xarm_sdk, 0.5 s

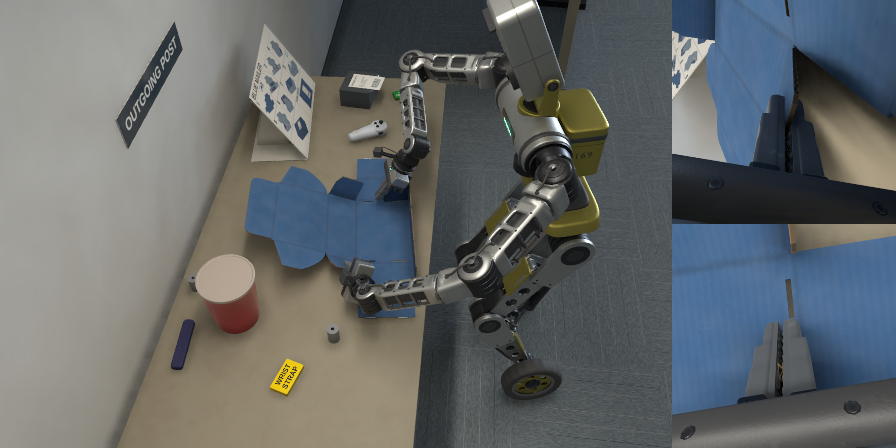R 445 -110 40, 54 0 -84, -1 -100 0, 2. L 568 160 47, 22 -88 -41, 43 47 -77, 2. Base. Camera 572 1340 1501, 1 -68 -73, -99 8 -8
right.set_servo_cartesian([445.0, -110.0, 40.4, 180.0, -32.7, -0.4])
right.set_gripper_position(16)
left.set_servo_cartesian([567.8, 160.4, 47.0, -118.0, 29.1, 179.7])
left.set_gripper_position(16)
base.move(0.0, 0.0, 0.0)

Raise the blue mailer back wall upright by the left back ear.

right.set_servo_cartesian([443.5, -110.3, 37.8, 180.1, -32.8, -0.3])
right.set_gripper_position(317)
left.set_servo_cartesian([551.7, 164.8, 58.1, -112.1, 51.5, 179.9])
left.set_gripper_position(0)
base.move(0.1, -0.1, 0.0)
